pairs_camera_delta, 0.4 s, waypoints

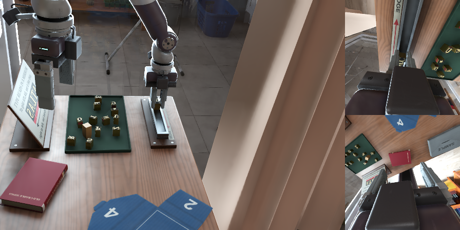R -230 -50 764, -12 83 54, -13 53 -84, 94. L -49 -38 1245, -12 83 54, -98 0 -22, 20. Base. Camera 1485, 12 -83 -54

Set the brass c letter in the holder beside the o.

R: position x=+0 y=+0 z=+0 rotation rx=+0.1 ry=+0.0 rz=+0.0 | L: position x=-1 y=+7 z=+7 rotation rx=+0.1 ry=+0.1 rz=-0.1 grip=-20 | base forward=+0 left=+0 turn_left=+0.0
